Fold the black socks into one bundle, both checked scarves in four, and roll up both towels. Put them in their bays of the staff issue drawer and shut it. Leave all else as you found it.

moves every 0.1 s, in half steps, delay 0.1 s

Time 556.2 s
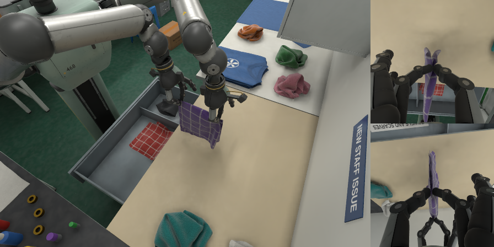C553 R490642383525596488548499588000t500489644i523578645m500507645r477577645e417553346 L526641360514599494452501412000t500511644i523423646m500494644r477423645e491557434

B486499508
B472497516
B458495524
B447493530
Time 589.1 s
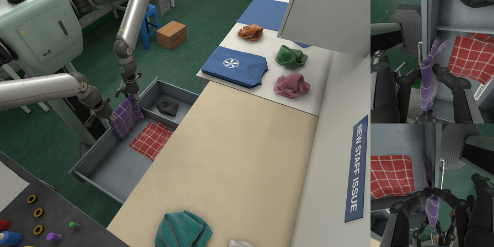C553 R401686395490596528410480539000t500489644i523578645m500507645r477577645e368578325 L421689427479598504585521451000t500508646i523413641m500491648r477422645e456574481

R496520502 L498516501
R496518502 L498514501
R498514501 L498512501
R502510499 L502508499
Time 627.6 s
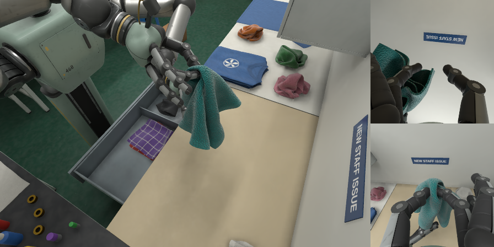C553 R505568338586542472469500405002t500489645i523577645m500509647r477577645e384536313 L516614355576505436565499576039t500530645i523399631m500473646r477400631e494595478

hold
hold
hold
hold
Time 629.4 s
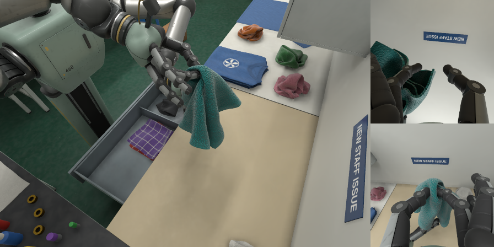C553 R505568337586542472469500405002t500489645i523577645m500509647r477577645e384536313 L518613353576505436564499576038t500529645i523400631m500474646r477400632e494598477

L506484494t500492499i500500499m500510498r500502502
L505482497t500500501i500497498m500500501r500499499
L504480498t500497501m500501501
L504480498t500496499i500496497m500505499r500500499
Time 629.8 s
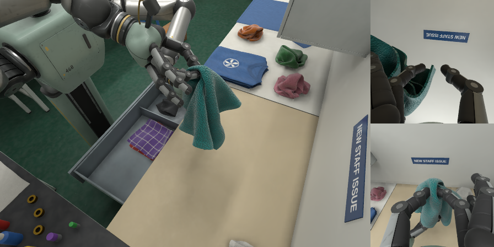C553 R505568338586542472469500405002t500489645i523577645m500509647r477577645e384536313 L519609351576505436564499576027t500525644i523402633m500480645r477398630e494600477

L502480499t500488496i500501500m500518494r500502501
L500484500t500498500i500498498m500502500r500497497
Lt500502501m500493502r500496496
Lr500492493
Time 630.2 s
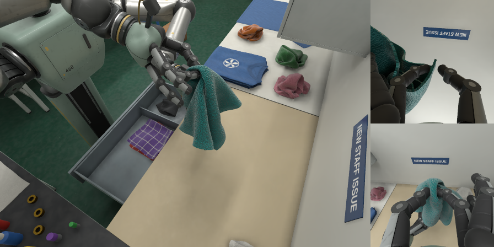C553 R505568338586542472469500405002t500489645i523577645m500509647r477577645e384536313 L520606351576505436564500576012t500519643i523400631m500489643r477403634e494601477

hold
Lt500501501m500499501r500496496
Lt500497500m500504500
Lt500495500
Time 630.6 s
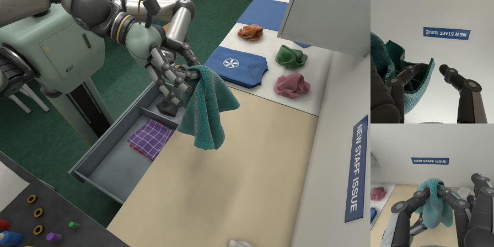C553 R505568338586542472469500405002t500489645i523577645m500509647r477577645e384536313 L520606351576505436565500576027t500523645i523398629m500479647r477397629e494601477

Lt500495500m500505500
Lt500495500m500505500
Lt500495500m500505500
Lt500495500m500505500
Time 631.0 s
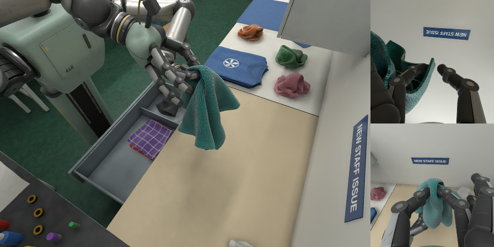C553 R505568338586542472469500405002t500489645i523577645m500509647r477577645e384536313 L520606351576505436565499576017t500518645i523398629m500484647r477398629e494601477

Lt500495500m500505500
Lt500495500m500505500
Lt500495500m500505500
Lt500495500m500505500
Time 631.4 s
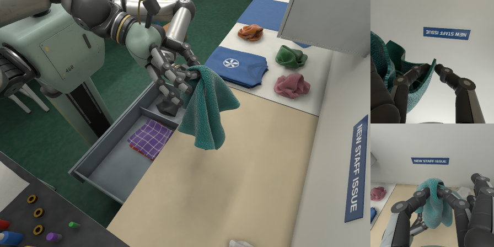C553 R505568338586542472469500405002t500489645i523577645m500509647r477577645e384536313 L520606351576505436565499576006t500513645i523398629m500490647r477398629e494601477

Lt500495500m500505500
Lt500494500m500506500
Lt500493499m500507499
Lt500492497i500501501m500512495r500501501
Lt500482491i500505504m500526486r500503503
Lt500473485i500506505m500537475r500506505
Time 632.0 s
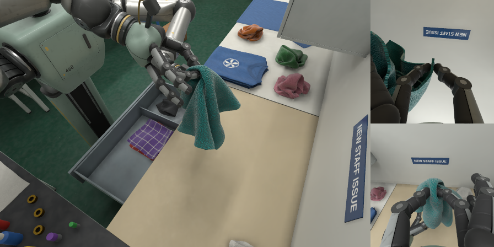C553 R505568338586542472469500405002t500489645i523577645m500509647r477577645e384536313 L520606351576505436565499576002t500511647i523398629m500491649r477398629e494601477

Lt500472484i500506505m500539473r500506505
Li500506505r500506505
Li500506505r500506505
Li500507505r500507505
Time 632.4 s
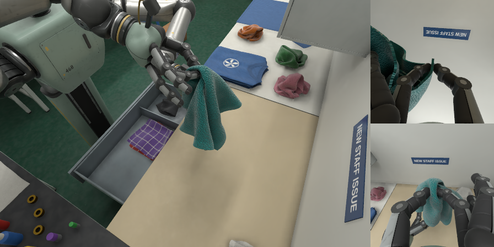C553 R505568338586542472469500405002t500489645i523577645m500509647r477577645e384536313 L520606351576505436565500576000t500510646i523404635m500492648r477404634e494601477

Li500506504r500507504
Lr500507504
Li500504502r500507504
Li500504502r500507504
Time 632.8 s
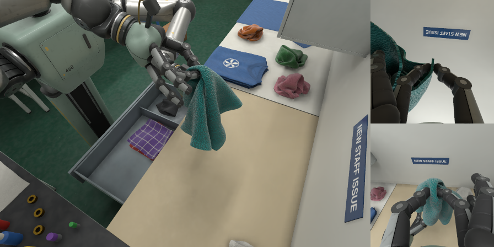C553 R505568338586542472469500405002t500489645i523577645m500509647r477577645e384536313 L520606351576505436565500576000t500510646i523411640m500492648r477412640e494601477

Li500504502r500507504
Li500505502
Li500505502r500504502
Li500505502
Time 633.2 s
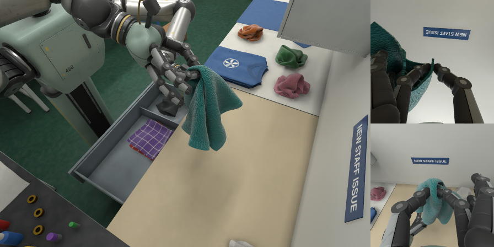C553 R505568338586542472469500405002t500489645i523577645m500509647r477577645e384536313 L520606351576505436565500576000t500510646i523418643m500492648r477420644e494601477

Li500504502
hold
Lr500501500
hold
R496502497 L497494504498500508500
R494506489 L499488512493500522500
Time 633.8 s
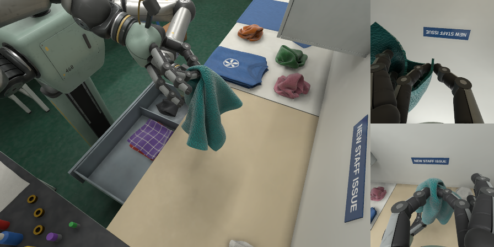C553 R505568337586542472469500405002t500489645i523577645m500509647r477577645e384536313 L520606351576505436565500576000t500510646i523422645m500492648r477422645e494601477

R492508486 L504484520493500529500
R492510486 L506482524492500532500e483586482
R492510489 L507480521492500532500
R492512486 L507476521492500532500
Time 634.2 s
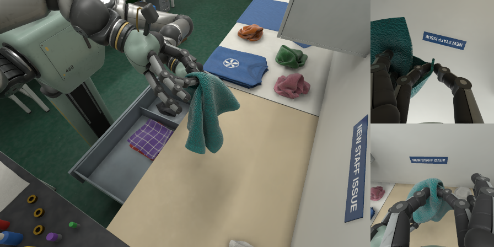C553 R504571334586542472469500405002t500489645i523577645m500509647r477577645e382538310 L521603355573518434563519575000t500510646i523423645m500492648r477422645e491618477

R492512486 L504476520492498532500
R492514489 L504478516494498531500e497500443
R493514490 L500476513494500531500e508468460
R495514491 L499474512492498532500e516446478
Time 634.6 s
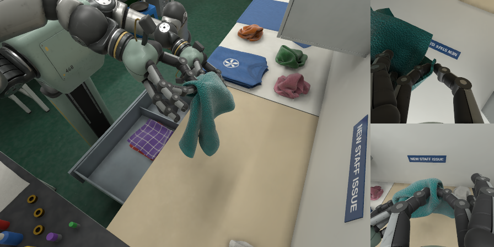C553 R503574331586542472469500405002t500489645i523577645m500509647r477577645e381540308 L523599358567531433556537574000t500510646i523423645m500492648r477422645e488625465

R495514491499500498500 L498474510492498532500e518434495
R494514492 L497472506492500532500e517424511
R494518492498498496500 L494472506494500531500e518426520
R494518492498498496500 L494470506494500531500e512430518
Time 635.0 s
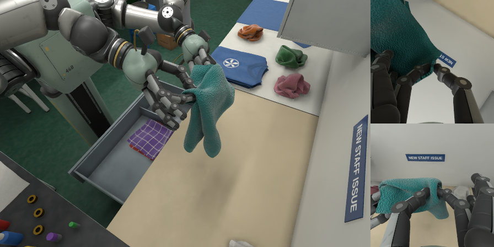C553 R502578329587541472469500405002t500489645i523577645m500509647r477577645e380542305 L522594359559541431546554571000t500510646i523423645m500492648r477423645e492612464

R494520492500498496500 L494470506491498530500e507442517
R495520491500498496500 L497466506491498530500e505444518
R495524491498498496500 L497466506491500530500e503452514
R495524491 L497462506489500531500e501454511
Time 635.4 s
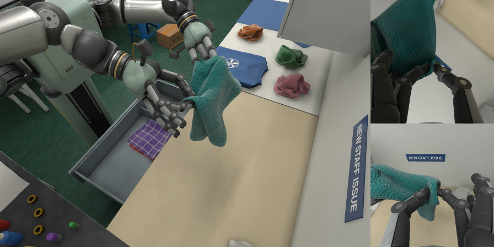C553 R502582328589538473471501404003t500489645i523577645m500509647r477577645e378545302 L521588360549550429532565568000t500509646i523423645m500492648r477424646e494597467

R493528490496500497500 L498460508489498531500e499460514
R492530489496500497500e496516488 L498456510487498532500e499460514
R492532489497500499500 L498456510487498532500e497462515
R493534488497500499500 L501448511485496531500e497466515
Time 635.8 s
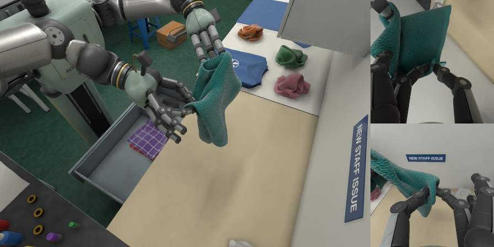C553 R502586327590534474472501404003t500487646i523577645m500507647r477577645e378548300 L519582360536557426518573566000t500509646i523423645m500491648r477435650e493587469

R492532489 L503458510485494524500e497478515
R492524489 L505470509
R491514491497500504500
hold
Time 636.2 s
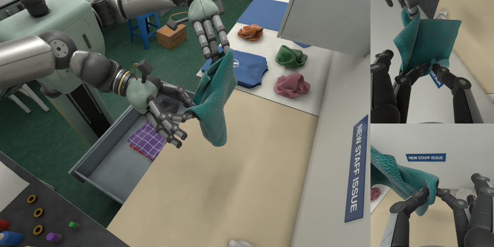C553 R502589326591533474472502404003t500486646i523577645m500507647r477577645e377550298 L518578360528560425508577564000t500508646i523423645m500491648r477444652e493580470

hold
hold
Rt500526487i500502500m500468479r500502499
Rt500512493i500510495m500485490r500510495
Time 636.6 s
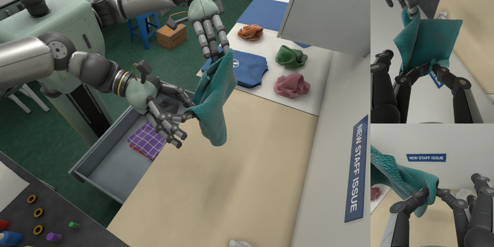C553 R502589326591532475473502404003t500486646i523577645m500507647r477577645e377551298 L518578360528560425508577564000t500508646i523423645m500491648r477444652e493580470

Rt500492498i500514492m500510498r500517491
Rt500483499i500517490m500524500r500519488
Rt500483499i500516489m500528502r500515489
Rt500487500i500512491r500510492
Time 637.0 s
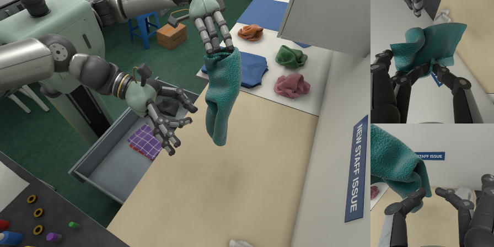C553 R501591325590534474472500404025t500476645i523594636m500519646r477595636e377551297 L519576361529558424507578562000t500508646i523423645m500491648r477429648e493580471

Rt500494500i500505495m500507500r500506495 L498500501
Ri500504496m500501500
Ri500502498
L496498502498500501500
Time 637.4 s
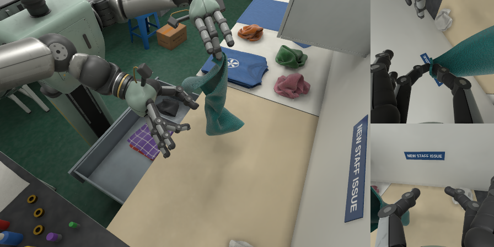C553 R501591325590534474472500404046t500467645i523602630m500531646r477602629e377551297 L519576361530557423506579561000t500508646i523423645m500491648r477423645e493581471

hold
hold
L498498501
R492500502t500502500m500498500 L498496501
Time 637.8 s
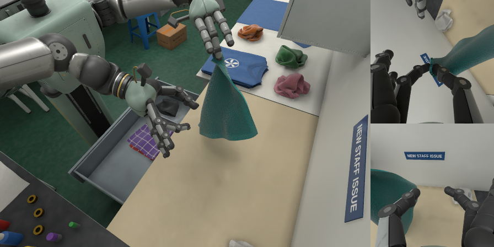C553 R501591325590534474472500404046t500467645i523603629m500531646r477602629e377551297 L519576361530557423506579561000t500508646i523423645m500491648r477423645e493582472

R468504499t500503499m500497499 L495486498498500508500e497482499
R442508497500498500500t500508498i500496503m500489497r500497503 L492474498495500516500e495468503
R433510497500496500500t500501500i500500501m500499500r500501500 L489470497494500519500e494466501
R436514495t500505499i500499501m500494499r500498501 L489472497495500521500e493470504
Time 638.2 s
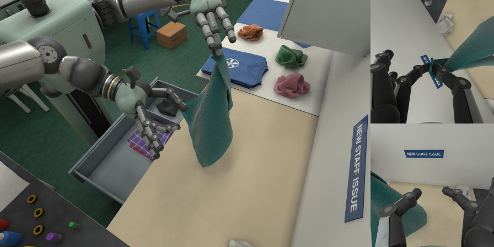C553 R493593325591534475473500404036t500472644i523601631m500525645r477602630e372552295 L519573361525557422500581559000t500508646i523423645m500491648r477423645e492578472

R449516493500498500500t500498501i500502498m500504502r500501499 L491478496495500521500e493472504
R462516493502498499500r500502498 L495482498496500518500e494476501
R473518492516502496500 L496486497e495482498
R476518490530506493500 L493486495499500503500e495484498
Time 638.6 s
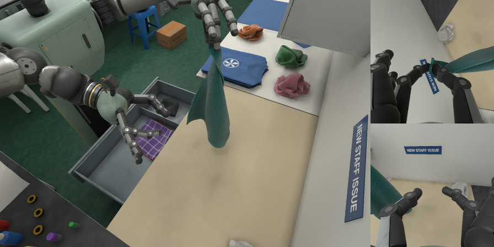C553 R483596323591534477475502403038t500471645i523602629m500527647r477600631e362556291 L517568360517558420489582556000t500508646i523423645m500491648r477423645e491572473

R478518489535508493500 L490488494e496488500
R481518490537510494500 L488488495e496484500
R483522489537510494500 L492488498e495484498
R484522491536510492500 L494488497e495486498
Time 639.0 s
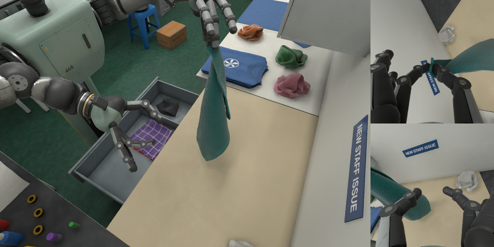C553 R479601320591535480469529410040t500470645i523602629m500528647r477601631e355563287 L516566358517558420488582556000t500508646i523423645m500491648r477423645e490568473

R485522490535510493500 L493492495e495488498
R485522490535510493500 L493492495e495488498
R486524491536508492500 L492492498e496488500
R488524495536508492500 L493490499e496488500
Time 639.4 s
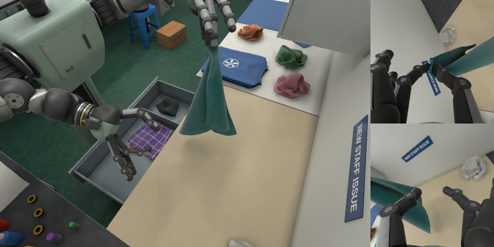C553 R476606318592535482465554424040t500470645i523602629m500528647r477601631e349570285 L515565357517558420488582556000t500508646i523423645m500491648r477423645e488565473

R491522496536510492500 L495492498e496488500
R492522498535510493500 Le496490500
R493524499535510493500 L498496501
R493524499536510492500 L496496502
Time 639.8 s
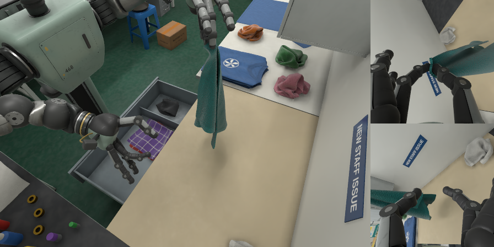C553 R475611317593535485463574444040t500470645i523602629m500528647r477601631e345576283 L514564356517558420488582556000t500508646i523423645m500491648r477423645e487562474

R494522501536510495500
R493522504536510495500
R497520506536508495500
R496522505537508496500
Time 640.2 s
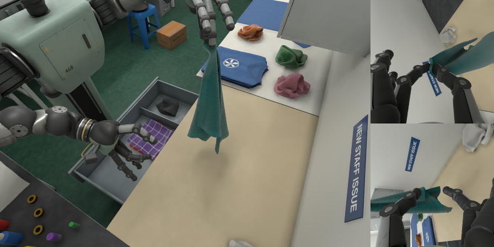C553 R474617317593535488463588470040t500470645i523602629m500528647r477601631e342581282 L514564356517558420488582556000t500508646i523423645m500491648r477423645e487562474

R497520504537510496500
R497520506537510496500
R497522506534508496500
R498522508536508495500e497510499
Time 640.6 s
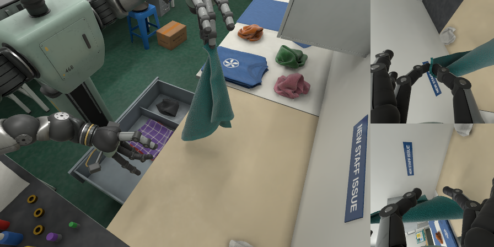C553 R473621318593535491464593498040t500470645i523602629m500528647r477601631e341584282 L514564356517558420488582556000t500508646i523423645m500491648r477423645e487562474

R498522505537510496500
R498520505537510496500
R498522508537510496500
R498522508537510496500
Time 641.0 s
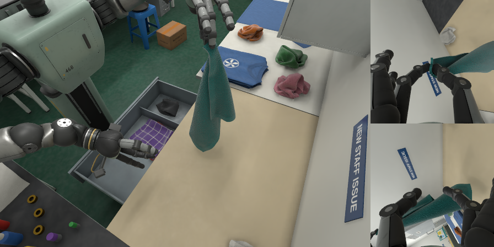C553 R473627319594535494468591527040t500470645i523602629m500528647r477601631e340587282 L514564356517558420488582556000t500508646i523423645m500491648r477423645e487562474

R498520508537508496500
R498520508537508496500
R498520508535510497500
R498520510536510499500
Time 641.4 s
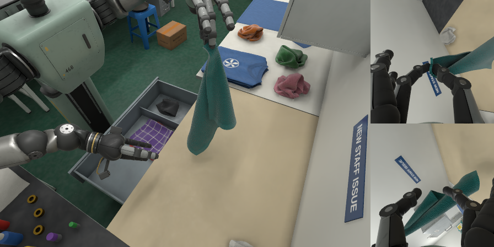C553 R473631320594534497473580553040t500470645i523602629m500528647r477601631e340590282 L514564356517558420488582556000t500508646i523423645m500491648r477423645e487562474

R500518509536508499500
R500518509538508498500
R498520510538510498500e506504499
R499518512535510497500e508502498
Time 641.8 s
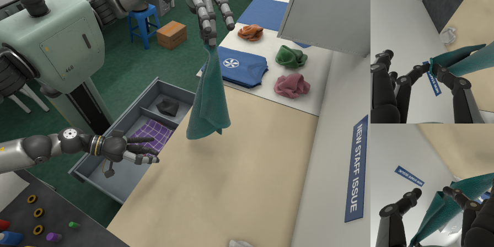C553 R473636322594534500478562575040t500470645i523602629m500528647r477601631e340592282 L514564356517558420488582556000t500508646i523423645m500491648r477423645e487562474

R502518512535508497500
R502518512536508499500
R500518513538510498500
R500518513538510498500
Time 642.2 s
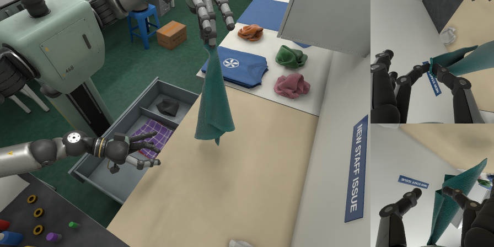C553 R474640324594533502484539590040t500470645i523602629m500528647r477601631e342594281 L514564356517558420488582556000t500508646i523423645m500491648r477423645e487562474

R500518513536508499500
R500518513536508499500
R503518514538510498500
R502514512533508498500
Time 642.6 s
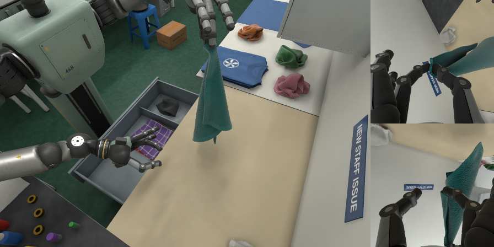C553 R474644326595532505490513599040t500470645i523602629m500528647r477601631e343596281 L514564356517558420488582556000t500508646i523423645m500491648r477423645e487562474

R500508509520504499500
hold
hold
hold
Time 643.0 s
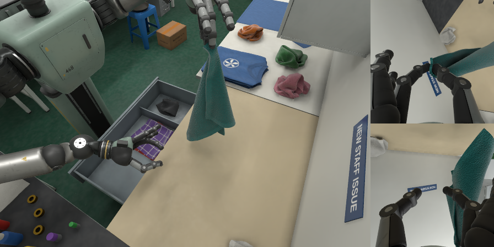C553 R474646328595531506493500600040t500470645i523602629m500528647r477601631e345598281 L514564356517558420488582556000t500508646i523423645m500491648r477423645e487562474

hold
hold
R499498503 L498498505
hold
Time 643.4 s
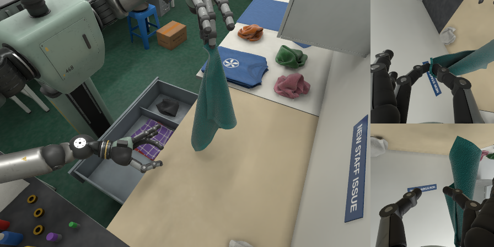C553 R474646328595531506493500600040t500470645i523602629m500528647r477601631e345598281 L514564356517558420488582556000t500508646i523423645m500491648r477423645e487562474

hold
hold
hold
hold
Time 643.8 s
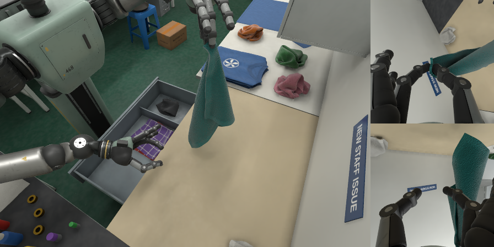C553 R475646328595531506493500600040t500470645i523602629m500528647r477601631e345598281 L514564356517558420488582556000t500508646i523423645m500491648r477423645e487562474

hold
hold
hold
hold
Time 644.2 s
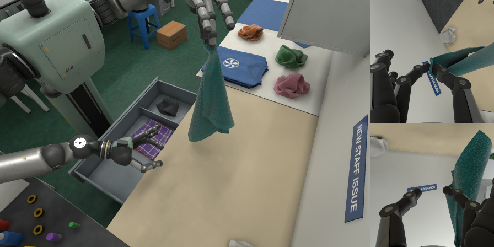C553 R475646328595531506493500600040t500470645i523602629m500528647r477601631e345598281 L514564356517558420488582556000t500508646i523423645m500491648r477423645e487562474

hold
hold
hold
hold
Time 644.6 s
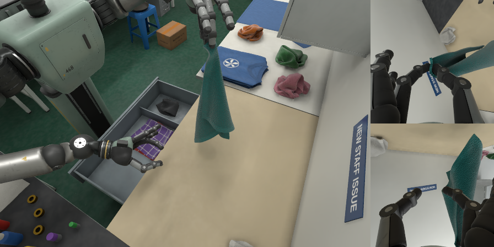C553 R475646328595531506493500600040t500470645i523602629m500528647r477601631e345598281 L514564356517558420488582556000t500508646i523423645m500491648r477423645e487562474

hold
hold
hold
hold
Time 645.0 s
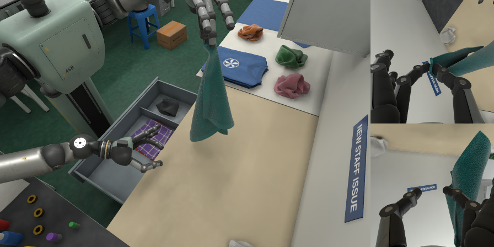C553 R475646328595531506493500600040t500470645i523602629m500528647r477601631e345598281 L514564356517558420488582556000t500508646i523423645m500491648r477423645e487562474

hold
hold
hold
hold
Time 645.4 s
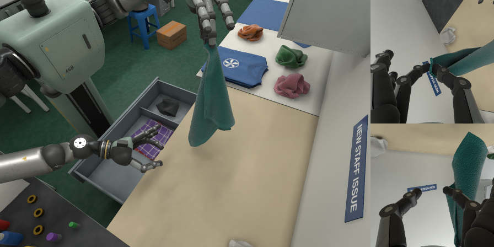C553 R475646328595531506493500600040t500470645i523602629m500528647r477601631e345598281 L514564356517558420488582556000t500508646i523423645m500491648r477423645e487562474

hold
hold
hold
hold
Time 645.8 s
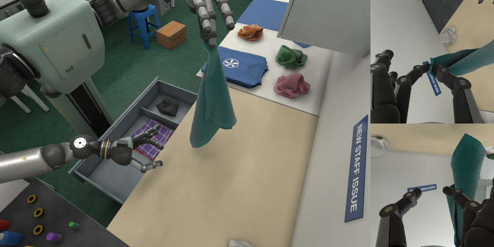C553 R475646328595531506493500600040t500470645i523602629m500528647r477601631e345598281 L514564356517558420488582556000t500508646i523423645m500491648r477423645e487562474

hold
hold
hold
hold
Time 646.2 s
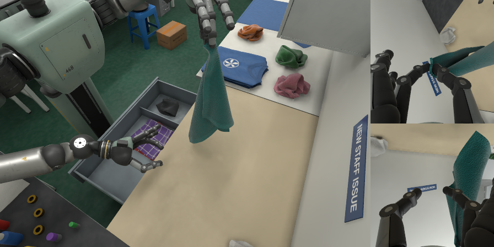C553 R475646328595531506493500600040t500470645i523602629m500528647r477601631e345598281 L514564356517558420488582556000t500508646i523423645m500491648r477423645e487562474

hold
hold
hold
hold
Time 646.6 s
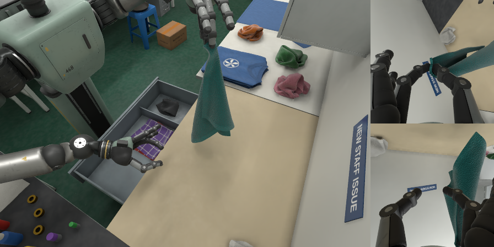C553 R475646328595531506493500600040t500470645i523602629m500528647r477601631e345598281 L514564356517558420488582556000t500508646i523423645m500491648r477423645e487562474

hold
hold
hold
hold
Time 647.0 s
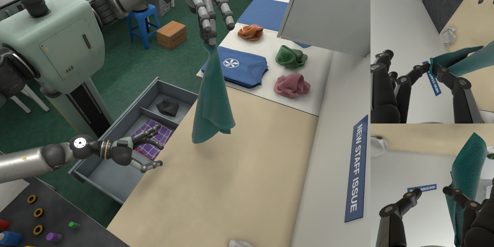C553 R475646328595531506493500600040t500470645i523602629m500528647r477601631e345598281 L514564356517558420488582556000t500508646i523423645m500491648r477423645e487562474

hold
hold
hold
hold
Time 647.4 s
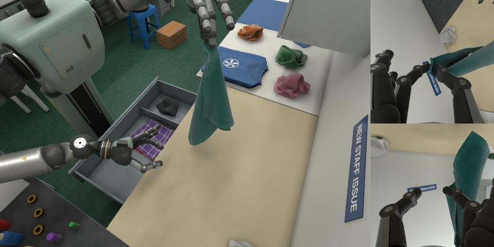C553 R475646328595531506493500600040t500470645i523602629m500528647r477601631e345598281 L514564356517558420488582556000t500508646i523423645m500491648r477423645e487562474

hold
hold
hold
hold
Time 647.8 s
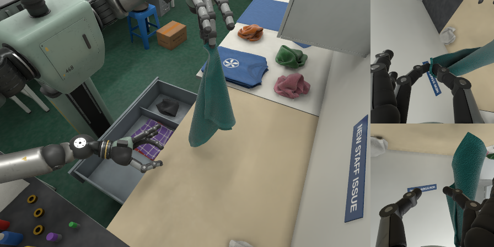C553 R475646328595531506493500600040t500470645i523602629m500528647r477601631e345598281 L514564356517558420488582556000t500508646i523423645m500491648r477423645e487562474

hold
hold
hold
hold
